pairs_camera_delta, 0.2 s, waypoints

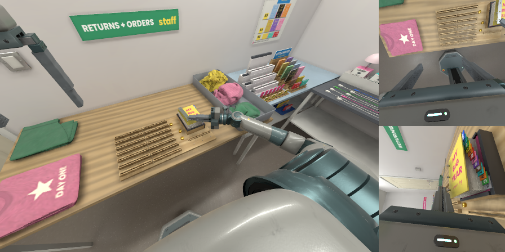R 9 -50 750, -97 -5 23, 12 70 70, 2. L -326 -36 277, 0 66 75, 89 -35 31, 128. Base. Camera 1463, 0 -66 -75

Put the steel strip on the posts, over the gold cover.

R: position x=-1 y=+2 z=+0 rotation rx=-0.1 ry=+0.0 rz=+0.0 grip=-2 | L: position x=-1 y=+0 z=+0 rotation rx=+0.1 ry=+0.0 rz=+0.0 | base forward=+0 left=+0 turn_left=+0.0
